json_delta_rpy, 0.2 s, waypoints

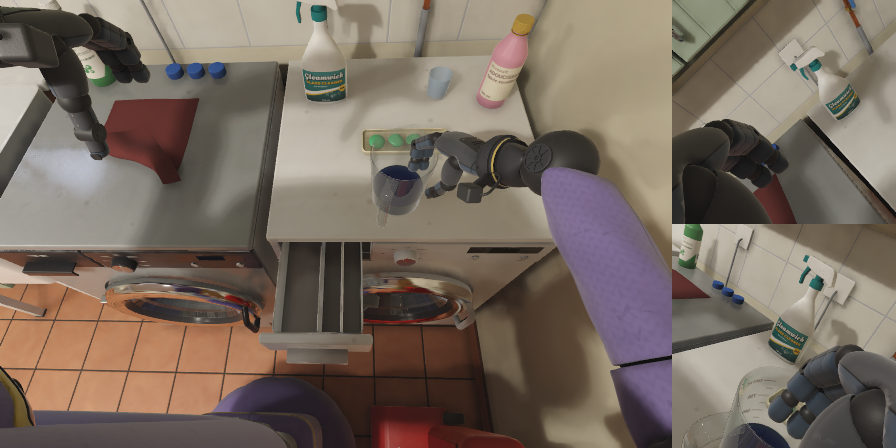R 520 -386 180, 3 33 -95, 94 32 14, 33, tips 17 16 106, 26 65 106, 7 65 106. L 454 -37 398, 0 0 -100, -100 0 0, 83, tips 17 11 104, 26 -92 107, 7 -92 107. Camera 198 -274 634, 46 5 -88, 2 -100 -5

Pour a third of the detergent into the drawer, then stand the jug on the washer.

{"right": {"position": {"x": -20.6, "y": 0.4, "z": 1.3}, "rotation": {"roll": 10.3, "pitch": 0.5, "yaw": -5.5}, "grip": 0.41, "thumb": {"thumb_x": 0.4, "thumb_y": -0.3, "thumb_z": -0.1}, "index": {"index_x": 0.0, "index_y": 0.3, "index_z": 0.0}, "middle": {"middle_x": 0.0, "middle_y": -0.2, "middle_z": 0.0}}, "left": {"position": {"x": 0.2, "y": 0.3, "z": 0.0}, "rotation": {"roll": -0.1, "pitch": -0.1, "yaw": 0.0}}}
